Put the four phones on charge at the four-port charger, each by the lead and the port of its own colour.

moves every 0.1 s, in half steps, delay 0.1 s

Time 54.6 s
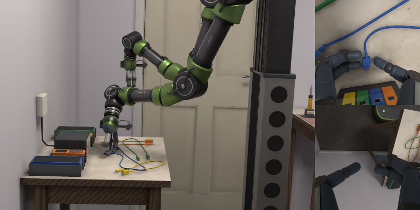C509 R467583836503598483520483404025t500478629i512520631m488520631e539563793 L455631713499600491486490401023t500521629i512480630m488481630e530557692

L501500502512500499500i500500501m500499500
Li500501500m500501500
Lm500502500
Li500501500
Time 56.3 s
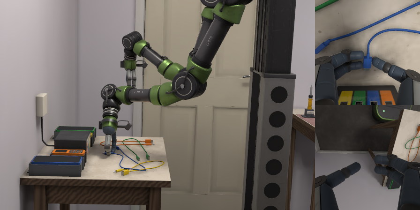C509 R467583836503598483520483404025t500478629i512520631m488520631e539563793 L455631714500600498495498400014t500516628i512486630m488485630e529557691

Lt500500501i500500499m500500499
Lt500499499i500500499m500501499
Lt500498499i500500499m500502499
Lt500497499i500502499m500503499
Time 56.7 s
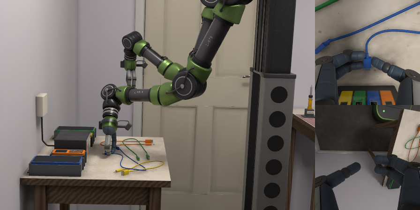C509 R467583836503598483520483404025t500478629i512520631m488520631e539563793 L455632714500600498495498400011t500516628i512488630m488486630e529557691

L502502499
L502496499
L502490499
L503482498
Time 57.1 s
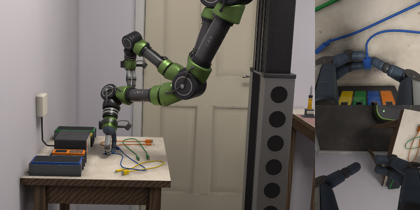C509 R467583836503598483520483404025t500478629i512520631m488520631e539563793 L455631714500600498495498400010t500515628i512488630m488486630e529557691

L503472498
L503466498
L502468499
L502480499
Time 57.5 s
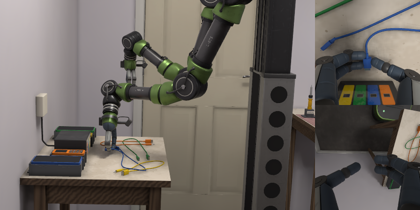C509 R467583836503598483520483404025t500478629i512520631m488520631e539563793 L455627714500600499495499400010t500515628i512488630m488486630e530558691

hold
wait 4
L500500497
hold
hold
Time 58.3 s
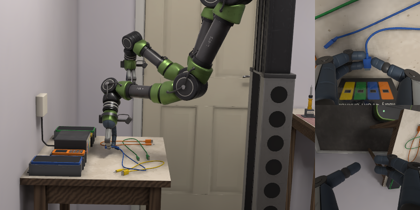C509 R467583836503598483520483404025t500478629i512520631m488520631e539563793 L455625714500600498495498400010t500515628i512488630m488486630e530558690

hold
L495496494502502503500t500497498i500502499m500504498
L487492489503502508500t500494497i500504498m500506497
L475488483507504512500i500505498
L465486479510506517500t500494497
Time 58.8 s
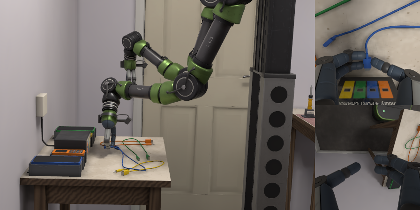C509 R467583836503598483520483404025t500478629i512520631m488520631e539563793 L454625714499600499495499400009t500514628i512489629m488487630e531558690

L460486479509506516500t500494497
L464490484507506512500m500506497
L471494491
L481496494
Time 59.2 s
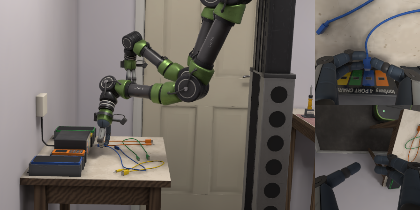C509 R467583836503598483520483404025t500478629i512520631m488520631e539563793 L447623711491599504491504400009t500514628i512489630m488487630e531559688

L489498498
L496498498
hold
hold
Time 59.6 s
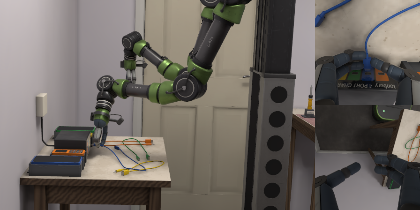C509 R467583836503598483520483404025t500478629i512520631m488520631e539563793 L444623710489599505490504401009t500514628i512489630m488487630e530558688

L509500499503498498500
L513500498505498494500
L503500498
L489498495502500496500
L480498497
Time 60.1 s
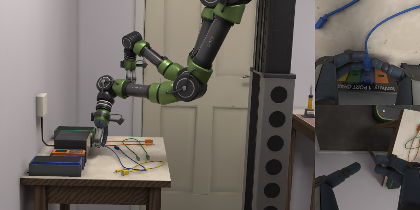C509 R467583836503598483520483404025t500478629i512520631m488520631e539563793 L446623710492599507491506401009t500514628i512489630m488487630e530558687

L480500497
L484500499
L487498499
L489496498
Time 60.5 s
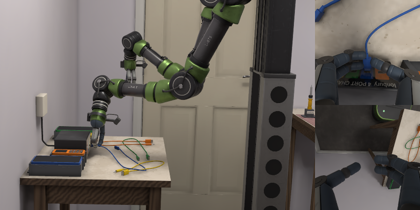C509 R467583836503598483520483404025t500478629i512520631m488520631e539563793 L442623710493599507491506401009t500514628i512489630m488487630e526556688

L489496498
L489496498
L489496498
hold
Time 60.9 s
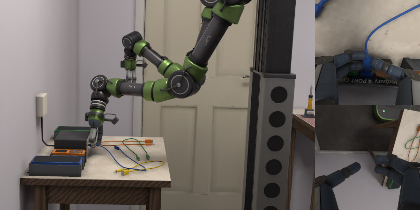C509 R468583836503598483520483404025t500478629i512520631m488520631e539563793 L441623710493600507491506401009t500514628i512489630m488487630e524555689

hold
hold
L490498497t500492496i500506497m500508497
L486496498t500488492i500510495m500512494
L480496497t500487492
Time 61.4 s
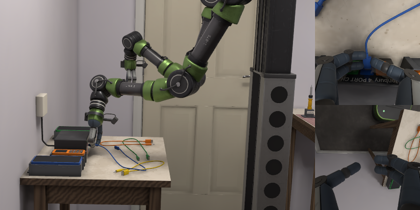C509 R468583836503598483520483404025t500478629i512520631m488520631e539563793 L440623710493600507491506401008t500513627i512489629m488487630e524555689

L480494497m500513493
L479494498
L476492498i500511494
L474492499
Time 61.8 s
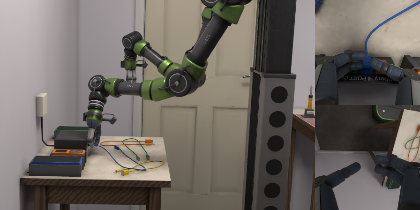C509 R468583836503598483520483404025t500478629i512520631m488520631e539563793 L439623710493600507491506401007t500512627i512489629m488487630e522554690

hold
hold
hold
L489496498t500484488i500514492m500517491
L500498497500500500500t500483488
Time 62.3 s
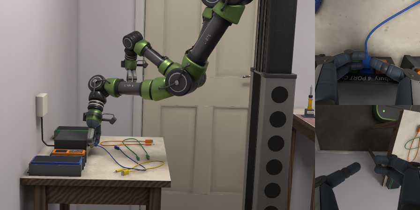C509 R468583836503598483520483404025t500478629i512520631m488520631e538563793 L439623710493600507491506401007t500512627i512489629m488487630e522554690

L503498498t500489492i500509494m500512493
Lt500500499i500499499m500501498
Lt500508503i500491501m500494500
Lt500510503i500490501m500493500
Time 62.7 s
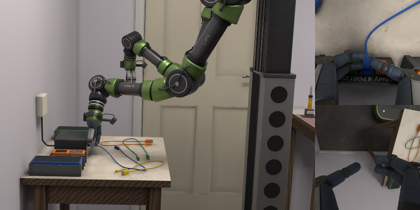C509 R467583836503598483520483404025t500478629i512520631m488520631e538563793 L439623710493600507491506401008t500513626i512489629m488486630e523555689

Lt500510504i500490502m500493501
Lt500504501m500494501
Li500499500
L503496498i500501500m500499500
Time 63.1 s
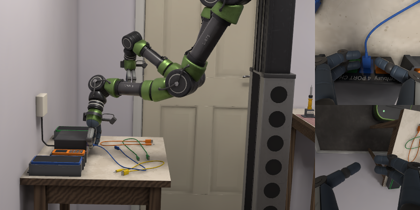C509 R467583836503598483520483404025t500478629i512520631m488520631e539563793 L439623710493600507491506401027t500523630i512479631m488479631e523555689

L508484497t500499500m500501500
L512472496m500502500
L516460495
L522454496
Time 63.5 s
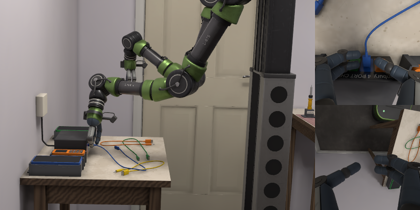C509 R467583836503598483520483404025t500478629i512520631m488520631e539563793 L440621710493600507491506401026t500522630i512479631m488478631e524555689

L528444497
L533438498
L528452497
hold
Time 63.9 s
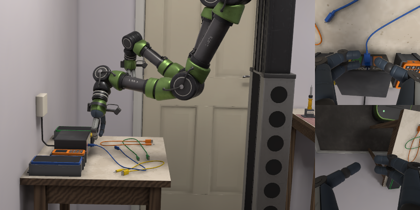C509 R467583836503598483520483404025t500478629i512520631m488520631e539563793 L444612709493600507491506401025t500521630i512479631m488479631e528557688

hold
hold
hold
L509502509500510500500t500495500i500505500m500505500
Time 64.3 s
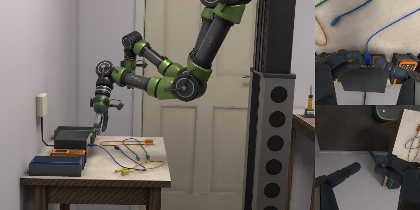C509 R467583836503598483520483404025t500478629i512520631m488520631e539563793 L445609709493600507491506401025t500521630i512479631m488479631e529558687

L518504521497522500500
L531508542493542498500t500495500i500505500m500505500
L541510557489558498500t500495500i500505500m500505500
L550512568487568499500t500494497i500504498m500505498
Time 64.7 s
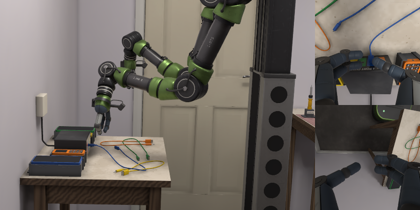C509 R467583836503598483520483404025t500478629i512520631m488520631e539563793 L448610713495600506480504402016t500517630i512484631m488484631e531559688

L552514571487572499500t500498500i500503500m500503500
L553514573488574501500t500495497i500504498m500504498
L551514567488570501500t500501501i500500501m500500501
L542510554490556503500
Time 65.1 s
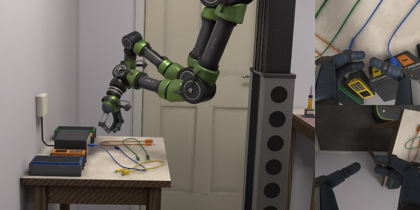C509 R467583836503598483520483404025t500478629i512520631m488520631e539563793 L456612725497600499442498418007t500512628i512488630m488488630e539561689

L529506536492538503500i500499501
L517502520497522502500
hold
hold
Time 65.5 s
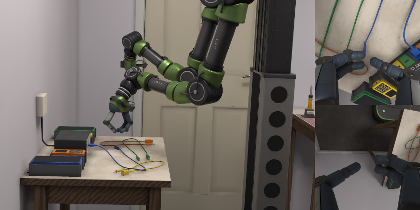C509 R467583836503598483520483404025t500478629i512520631m488520631e539563793 L461614732494600495422493437008t500513629i512488630m488488631e543562689

hold
L508524501494498509500
L514548505489498518500
L518560507485498521500
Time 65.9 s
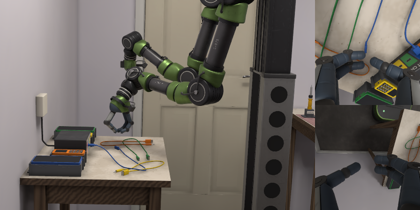C509 R467583836503598483520483404025t500478629i512520631m488520631e539563793 L462615733493600495422491438008t500513629i512488630m488488631e544562689

L515556507487500517500
L510546503493500510500
L504540499
L502532499
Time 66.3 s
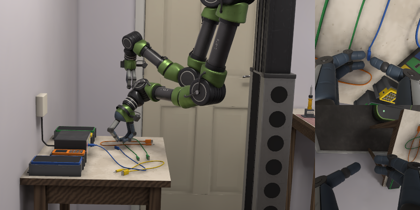C509 R467583836503598483520483404025t500478629i512520631m488520631e539563793 L464625734483598487424479439008t500513629i512488630m488488631e546562690

L502524499
hold
hold
L499504496
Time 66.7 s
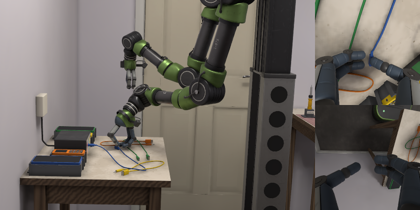C509 R467583836503598483520483404025t500478629i512520631m488520631e539563793 L464629734483598487424478439008t500513629i512488630m488488631e545562691

L495506494
L493506490t500501501
L492508489
L492510489t500502503
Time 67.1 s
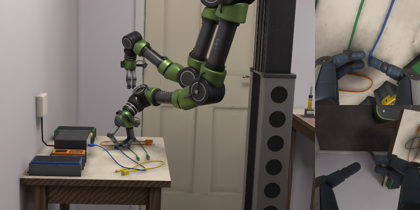C509 R467583836503598483520483404025t500478629i512520631m488520631e539563793 L463629733482598487424478439007t500512628i512488630m488488631e545562691

L493512490502500499500t500504503i500498500m500498500
L497510492509500491500
L499508496514500482500t500505501i500495500m500495500
L503504498520500476500t500506500i500495500m500494500
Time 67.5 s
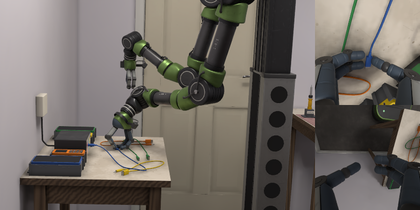C509 R467583836503598483520483404025t500478629i512520631m488520631e539563793 L461631732484598488424480439012t500516631i512487630m488487631e544562690

L503502498521500475500t500506500i500494501
L503500498514500482500t500502499i500495501m500495501
L503500498507500490500i500498500
Lm500499500
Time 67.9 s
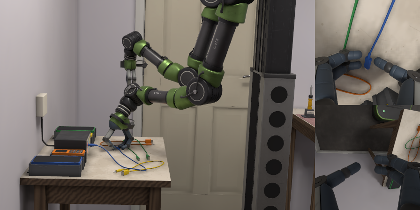C509 R467583836503598483520483404025t500478629i512520631m488520631e539563793 L462631732497600499422497437023t500521630i512481631m488481630e542562689

Lt500499500i500501500m500501500
hold
hold
Lt500499500
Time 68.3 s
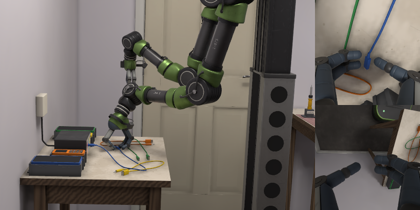C509 R467583836503598483520483404025t500478629i512520631m488520631e539563793 L462631732499600500422499437023t500521630i512481631m488481631e542562689

Lt500499500
L502496499500502500500
L504488499t500499500
L507480502500506500500
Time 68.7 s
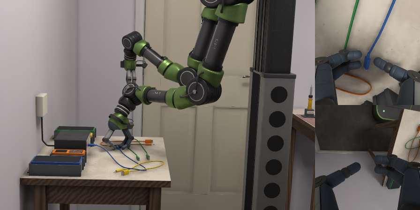C509 R467583836503598483520483404025t500478629i512520631m488520631e539563793 L462631732499600499422499438021t500520629i512481631m488481631e542562689

L512478506500512500500
L517482510498512501500
L521488512498510501500
L518496511
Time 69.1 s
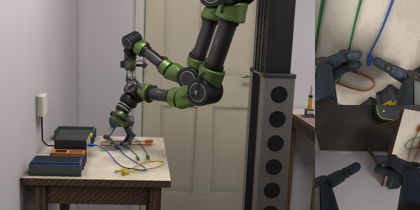C509 R467583836503598483520483404025t500478629i512520631m488520631e539563793 L463628733499600499419499442021t500519629i512481631m488481631e544562688

L512506506
L506510501
hold
L500504497t500501501
